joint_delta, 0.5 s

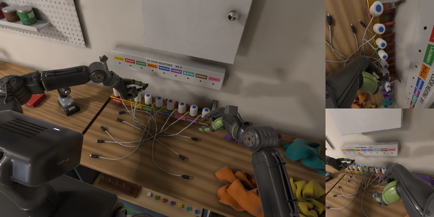R joints 80 85 -54 111 114 -60 42, 438 -280 310, 1 72 -69, 100 0 2, 15, tips 15 26 124, 15 68 126, 6 43 75, -10 40 66, -22 39 60. L joints 104 34 -99 88 99 -45 170, 623 29 236, 52 -84 -17, -5 -22 97, 2, tips 16 -35 124, 16 -58 125, 6 -45 62, -10 -43 56, -22 -42 51. Torso joints 426. Base. Camera -59 -299 875, 66 22 -72, 33 -94 1

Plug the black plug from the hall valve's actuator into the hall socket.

R499500499501499501500500t500500500i500500499m500500499r500500500l500500500 L611405260399707682516498t502489496i502511496m500500500r500499500l501501501 T501 B500500500
